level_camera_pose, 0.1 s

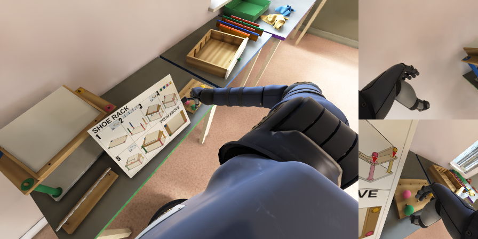R 87 685 572, -2 99 12, -19 -12 98, 45, tips 15 16 124, 24 77 125, 6 77 125, -10 41 66, -21 39 60. L -637 458 -121, -53 77 37, 63 64 -44, 78, tips 15 -1 124, 21 -93 126, 4 -93 125, -12 -94 122, -28 -95 107. Base. Head -40 56. Camera 765, 0 83 55, 100 0 0
R522671393498599512481488598045t500500500i500500500m500500500r500500500l500500500 L341614220447577537563564456078t500500500i500500500m500500500r500500500l500500500 B500500500 E500500

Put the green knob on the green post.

L341614220447577537563564456077m500501500l500500501
